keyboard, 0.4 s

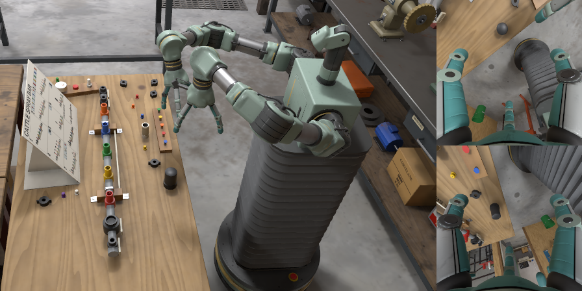R -4 1036 1224, 25 91 -33, 81 -38 -44, 142, tips 0 -82 147, 71 41 147, -71 41 147. L 54 941 1054, 0 100 0, -11 0 99, 142, tips 0 82 147, 71 -41 147, -71 -41 147. Base. Camera 2154, 9 70 71, 99 -13 0

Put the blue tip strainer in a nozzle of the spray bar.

R> a28 f8 w6 i11 e2 j7
